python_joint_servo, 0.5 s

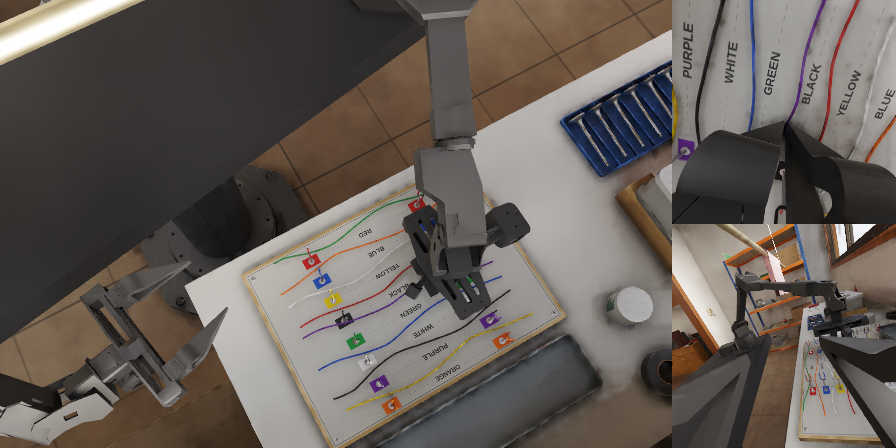R joints 29 18 116 108 70 48, 373 -92 1014, -3 100 -4, 100 3 -8, 66. L joints 33 45 65 3 68 112, 510 163 825, 1 -6 -100, -98 18 -2, 2. Camera 578 -54 1692, -24 18 -95, 63 78 -1
right.servo_j([0.500, 0.307, 2.025, 1.877, 1.213, 0.846])
right.gripper.move(0.066)
left.servo_j([0.583, 0.784, 1.135, 0.048, 1.179, 1.953])
left.gripper.move(0.002)

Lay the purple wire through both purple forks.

left.servo_j([0.573, 0.731, 1.128, 0.077, 1.218, 1.927])
